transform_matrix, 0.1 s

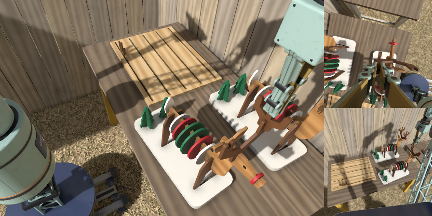R 727 -512 484, 0 1 -100, -99 -10 0, 7. Base. Camera 336 -698 875, 31 57 -76, 89 -46 1
matrix: 0.102 -0.995 0.000 0.727 -0.995 -0.102 0.011 -0.512 -0.011 -0.001 -1.000 0.484; gripper: 0.007
base: 0.000 0.000 0.000

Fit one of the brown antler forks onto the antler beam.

matrix: 0.102 -0.995 0.003 0.727 -0.995 -0.102 0.009 -0.512 -0.009 -0.004 -1.000 0.475; gripper: 0.000
